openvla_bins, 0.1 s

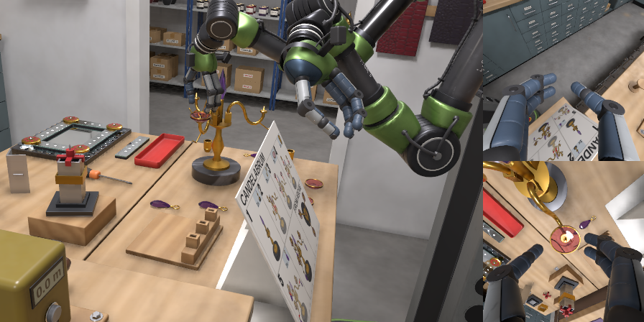R -106 -152 1190, -7 90 43, 66 36 -66, 63, tips 0 -41 145, 12 39 147, -12 40 146. L 151 -52 687, 38 87 -31, -84 18 -52, 22, tips 0 20 146, 12 -19 147, -12 -19 147. Base. Camera 602, 9 -91 -39

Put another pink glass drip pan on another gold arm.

128 128 128 128 128 128 128 128 128 128 128 128 128 128 128 128 128 128 128 128 128 128 45 128 128 128 128 128 128 128 128 128 128 128 128
